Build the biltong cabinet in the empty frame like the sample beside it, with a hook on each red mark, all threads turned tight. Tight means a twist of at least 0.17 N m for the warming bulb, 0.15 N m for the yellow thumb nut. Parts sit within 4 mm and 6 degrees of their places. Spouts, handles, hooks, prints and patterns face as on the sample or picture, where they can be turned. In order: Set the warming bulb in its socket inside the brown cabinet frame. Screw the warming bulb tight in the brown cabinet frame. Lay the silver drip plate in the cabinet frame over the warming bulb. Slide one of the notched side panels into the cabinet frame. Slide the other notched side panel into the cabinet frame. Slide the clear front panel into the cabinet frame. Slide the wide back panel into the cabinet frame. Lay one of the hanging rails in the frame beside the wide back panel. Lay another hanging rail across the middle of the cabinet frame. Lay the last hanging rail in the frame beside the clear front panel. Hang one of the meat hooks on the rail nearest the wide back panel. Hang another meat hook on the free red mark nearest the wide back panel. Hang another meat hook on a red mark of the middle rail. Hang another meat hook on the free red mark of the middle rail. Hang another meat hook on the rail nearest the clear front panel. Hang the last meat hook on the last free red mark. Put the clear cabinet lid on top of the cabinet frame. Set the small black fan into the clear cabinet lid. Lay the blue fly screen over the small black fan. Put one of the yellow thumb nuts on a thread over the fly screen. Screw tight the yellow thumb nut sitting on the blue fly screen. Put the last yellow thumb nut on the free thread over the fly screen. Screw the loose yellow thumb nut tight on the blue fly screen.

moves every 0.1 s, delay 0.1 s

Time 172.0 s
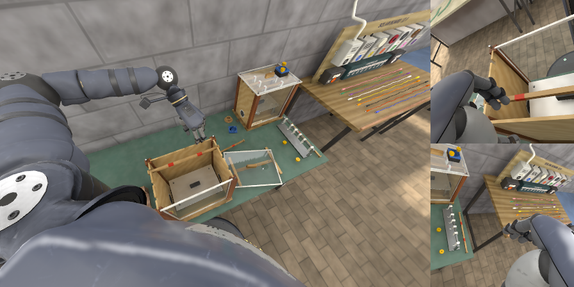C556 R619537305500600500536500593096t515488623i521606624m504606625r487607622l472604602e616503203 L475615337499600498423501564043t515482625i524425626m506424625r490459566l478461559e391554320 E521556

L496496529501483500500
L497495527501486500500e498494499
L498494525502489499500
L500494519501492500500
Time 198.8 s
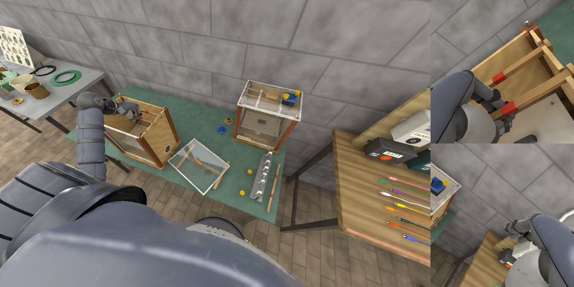C556 R619537305500600500536500593096t515488623i521606624m504606625r487607622l472604602e616503203 L402634374502600501468501405000t515457623i524450625m505450623r490457556l478458551e400616280 E521556

hold
hold
L500498500t501492497i499504498m500501499l500500501
L500496500t501502500i500495500m501494501r500502503l501502504
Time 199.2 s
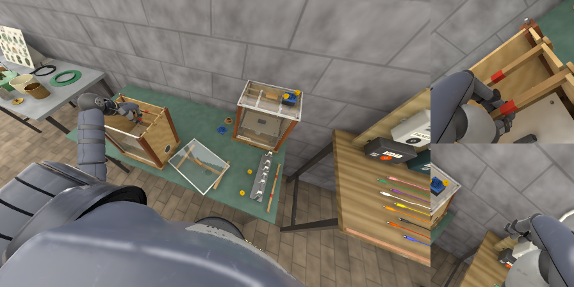C556 R619537305500600500536500593096t515488623i521606624m504606625r487607622l472604602e616503203 L402635374502600501468501405000t515457623i524450625m505450623r490457556l478458551e400616280 E521556

L500496500t500514501i501486501m501485502r500502507l501502506
L500496499t500518502i501485501m501484502r500501505l501502507
L500495499i500487500r500500503
L500495500r500500502l500501503
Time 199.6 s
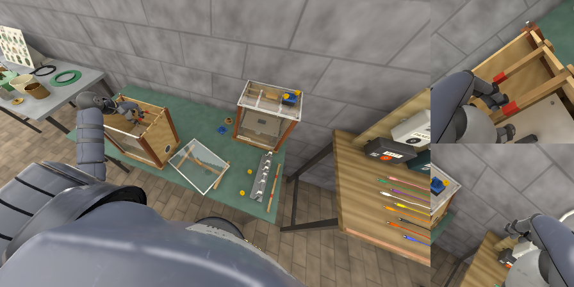C556 R619537305500600500536500593096t515488623i521606624m504606625r487607622l472604602e616503203 L402633374502600501468501405020t515470624i525437626m506435625r490459562l479460557e400616280 E521556

L500495501i499497500r500500502
L500494500r500500502
L500491500r500500502
L500488500
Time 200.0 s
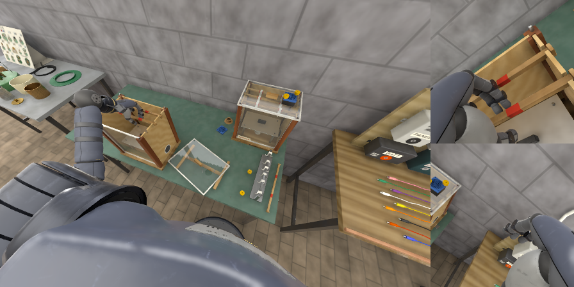C556 R619537305500600500536500593096t515488623i521606624m504606625r487607622l472604602e616503203 L402630374502600501468501405028t515475625i524432626m507432626r490459564l478461559e399615280 E521556

L500482500
L500476500
L500473500
L500476500
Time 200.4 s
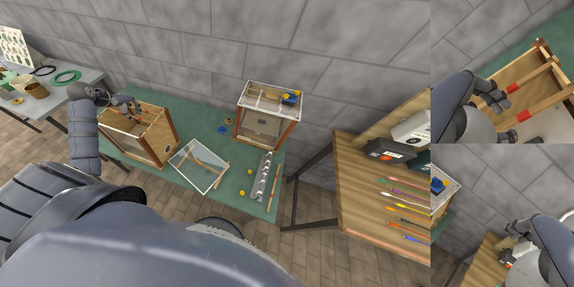C556 R619537305500600500536500593096t515488623i521606624m504606625r487607622l472604602e616503203 L402622374502600501468501405028t515475625i524432626m507432626r490459565l478461559e397613283 E521556

L500485500
hold
hold
hold
L507501497t500507500i500493500m500492500e506505499
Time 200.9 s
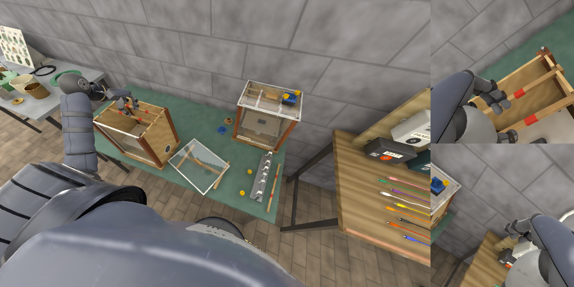C556 R619537305500600500536500593096t515488623i521606624m504606625r487607622l472604602e616503203 L402617374502600501468501405028t515475625i524432626m507432626r490459565l478461559e395611285 E521556

L516501494
L527501491i500494500m500494500
L536501489
L543501486
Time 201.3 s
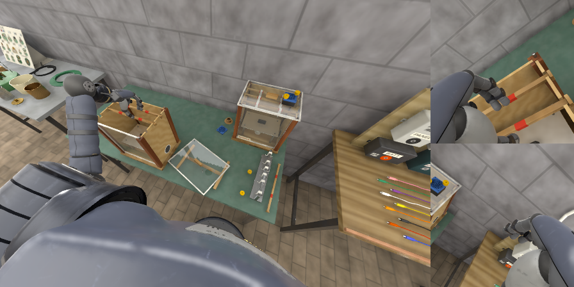C556 R619537305500600500536500593096t515488623i521606624m504606625r487607622l472604602e616503203 L408617372502600501468501405041t515481625i524425626m507425626r490459565l478461559e398613284 E521556

L547501485
L549504484
L549508485
L549511485
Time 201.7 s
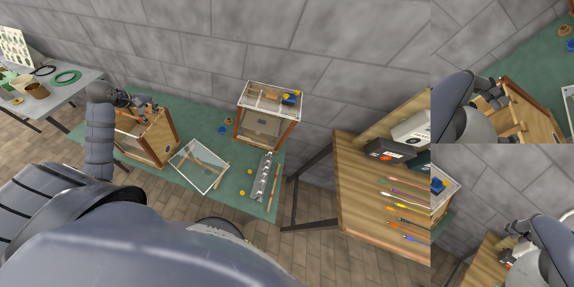C556 R619537305500600500536500593096t515488623i521606624m504606625r487607622l472604602e616503203 L428618366502600501468501405043t515482625i524425626m507424626r490459565l478461559e404618282 E521556

L547513485e522514494
L541512487
L534509489
L525506492
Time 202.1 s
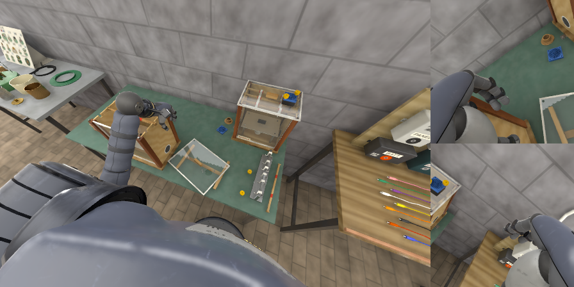C556 R619537305500600500536500593096t515488623i521606624m504606625r487607622l472604602e616503203 L448623359502600501468501405043t515482625i524425626m507424626r490459565l478461559e412623279 E521556

L516504495
L508502498
hold
hold
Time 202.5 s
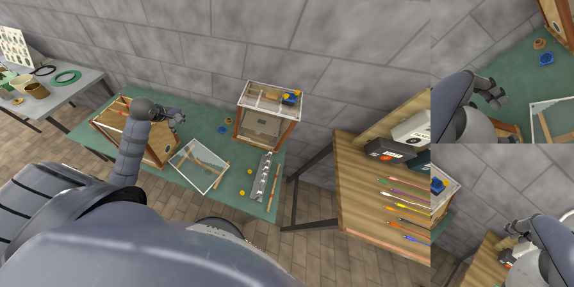C556 R619537305500600500536500593096t515488623i521606624m504606625r487607622l472604602e616503203 L455625357502600501468501405043t515482625i524425626m507424626r490459565l478461559e415625279 E521556

hold
R500502500 L499502500
R500507500e500507500 L499507500e500508499
R500515500e500516500 L500515499e501516500
R500522500e500521500 L500521500e500522499
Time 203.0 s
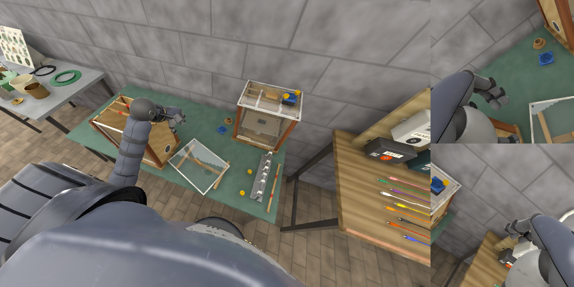C556 R619538305500600500536500593096t515488623i521606624m504606625r487607622l472604602e616503203 L455625357502600501468501405043t515482625i524425626m507424626r490459565l478461559e415625278 E521556

R500526500e501523499 L500526500e500522496
R500524500e501522499 L500524500e500521497
R500520500e500520500 L500520500e500520500
R500520500e500520500 L500520500e500520500
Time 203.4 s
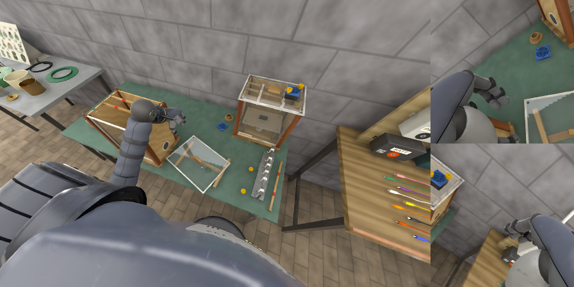C556 R619539305500600500536500593096t515488623i521606624m504606625r487607622l472604602e616503203 L455627357502600501468501405043t515482625i524425626m507424626r490459565l478461559e415626277 E521556

R500520500e500520500 L500520500e500520500
R500519500e500520500 L500520500e500520500
R500519500e500520500 L500519500e500520500
R500519499e500520500 L500519500e500520501
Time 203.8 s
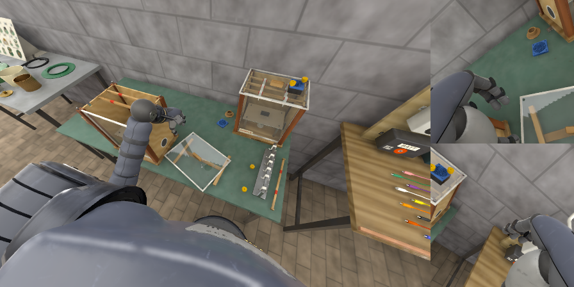C556 R619539305500600500536500593096t515488623i521606624m504606625r487607622l472604602e617503203 L455627357502600501468501405043t515482625i524425626m507424626r490459565l478461559e416626277 E521556

R500516499e499519500 L500516500e500520503
R500510500e498514501 L500510500e500516505
hold
hold
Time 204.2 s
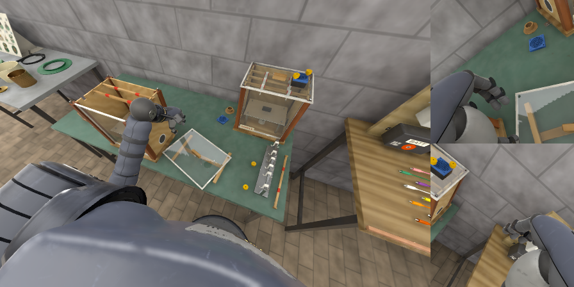C556 R619537305500600500536500593096t515488623i521606624m504606625r487607622l472604602e616503203 L455625357502600501468501405043t515482625i524425626m507424626r490459565l478461559e416625278 E521556

hold
hold
hold
R500500500 L508502497500501500500
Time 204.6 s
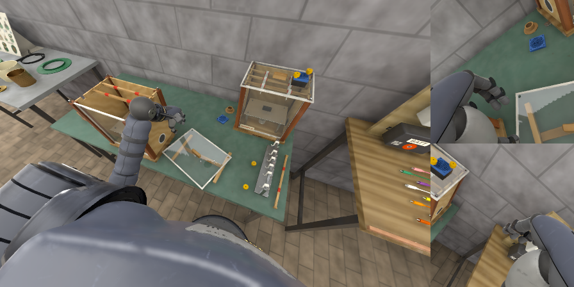C556 R619537305500600500536500593096t515488623i521606624m504606625r487607622l472604602e616503204 L455625357502600501468501405043t515482625i524425626m507424626r490459565l478461559e416625279 E521556

L517504494500503500500
L528505490500506500500
L537505487500509500500
L545505484500512500500
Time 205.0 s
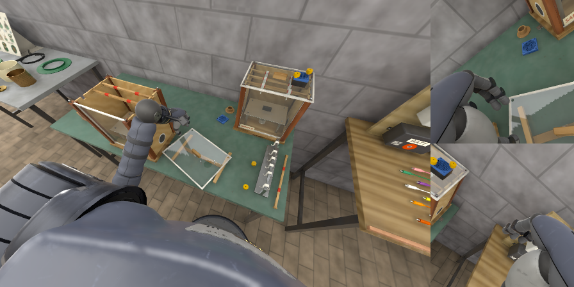C556 R619537305500600500536500593096t515488623i521606624m504606625r487607622l472604602e616503203 L462626354502600501464501407043t515482625i524425626m507424626r490459565l478461559e418626278 E521556

L550506482500515500500
L551506482501517500500
L550506482501518500500
L549506483500519499500
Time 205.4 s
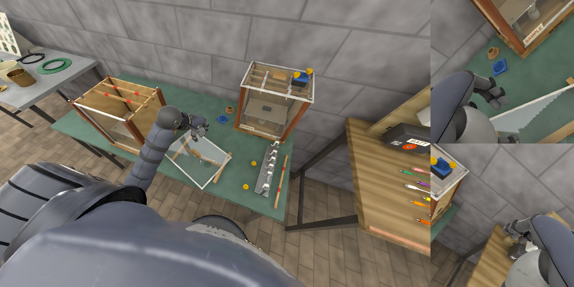C556 R619537305500600500536500593096t515488623i521606624m504606625r487607622l472604602e616503203 L483629347501600501445501416043t515482625i524425626m507424626r490459565l478461559e424628280 E521556

L548506483499519499500
L546506484500519499500e522501508
L544507485500519500500
L544507484500519500500
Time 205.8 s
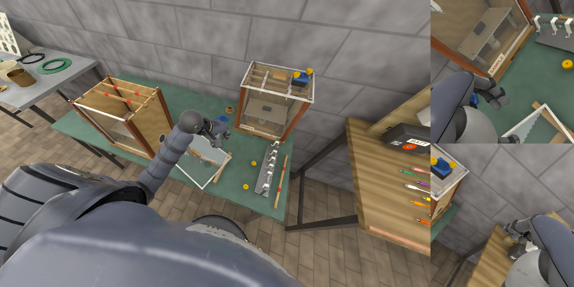C556 R619537305500600500536500593096t515488623i521606624m504606625r487607622l472604602e616503203 L503631339502600500424501435043t515482625i524425626m507424626r490459565l478461559e433628284 E521556

L543506485500519499500
L542506486500519499500e512493519
L542507485500519499500e511491523
L542507485500519499500e512489527
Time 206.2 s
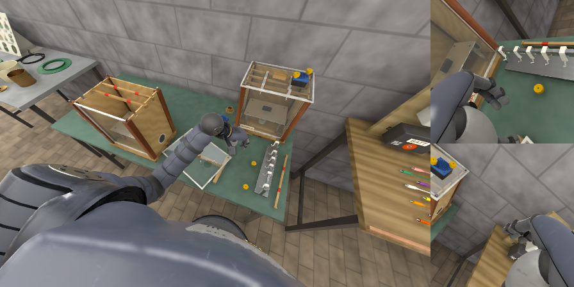C556 R619537305500600500536500593096t515488623i521606624m504606625r487607622l472604602e616503203 L522635333501600500408501460043t515482625i524425626m507424626r490459565l478461559e441627290 E521556

L543506485500519499500e514486529
L544506485500519499500e515480534
L545506484500519499500e518476536
L545507484500519499500e526478529
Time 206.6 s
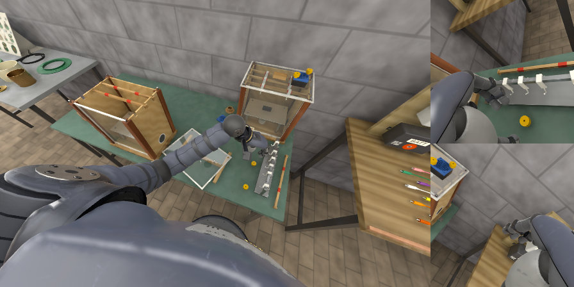C556 R619537305500600500536500593096t515488623i521606624m504606625r487607622l472604602e616503203 L541637326502600500401501488043t515482625i524425626m507424626r490459565l478461559e447621303 E521556

L546507484500519499500r500501501e536484515
L549509483500518499500
L549513482500518499500
L544522483500517499500e541486499
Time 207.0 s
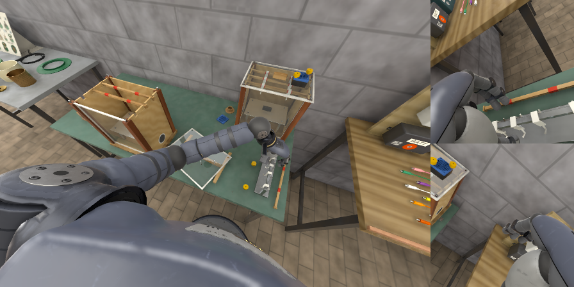C556 R619537305500600500536500593096t515488623i521606624m504606625r487607622l472604602e616503203 L561641319501600499401502516043t515482625i524425626m507424626r490460566l478461559e462613310 E521556

L537531486500515499500e534482503
L525536491500511499500e525483505
L514535495500508499500e517487504
L506528498500506499500e510492503
